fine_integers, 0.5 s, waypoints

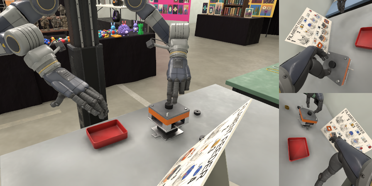R 439 -220 167, 0 0 -100, 73 68 0, 96, tips 15 -36 106, 21 130 107, 4 131 108, -13 131 105, -30 124 85. L 488 97 149, 1 0 -100, -77 64 0, 36, tips 15 -21 124, 24 -72 126, 7 -73 125, -10 -40 66, -21 -39 59. Base. Camera 955 -346 472, -75 49 -44, 55 84 0
43854,-21997,16723,-12526,-28755,3,9600,1472,-3613,10607,2110,12952,10674,380,13053,10813,-1271,13059,10476,-3042,12378,8498,48846,9657,14941,-13270,28415,-29,3641,1462,-2099,12422,2392,-7225,12568,651,-7254,12519,-1002,-4027,6590,-2141,-3866,5931,0,0,0

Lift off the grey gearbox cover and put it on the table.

43877,-21993,16712,-12529,-28757,10,9600,1474,-3633,10588,2105,12990,10686,387,13019,10842,-1263,13090,10479,-3086,12488,8347,48218,9254,14387,-13253,28478,7,3661,1452,-2110,12421,2389,-7230,12566,649,-7259,12516,-1005,-4030,6555,-2070,-3879,5895,-9,12,0
